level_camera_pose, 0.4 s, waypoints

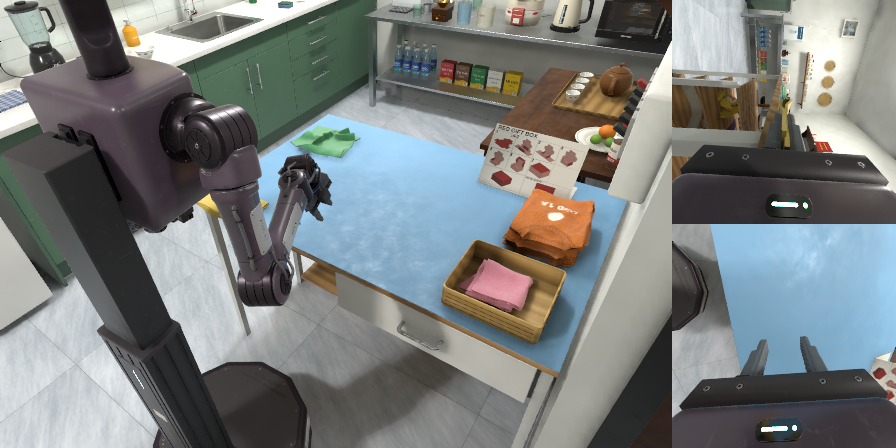R -85 802 1051, 21 91 34, 49 -40 77, 46. L -554 932 1359, 59 0 81, 2 -100 -2, 6. Base. Camera 1739, -4 63 77, 100 6 0
R479701513521591534549460577046 L362733590559500581502400498006 B500500500

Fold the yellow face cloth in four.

L363729589560500580520403485000
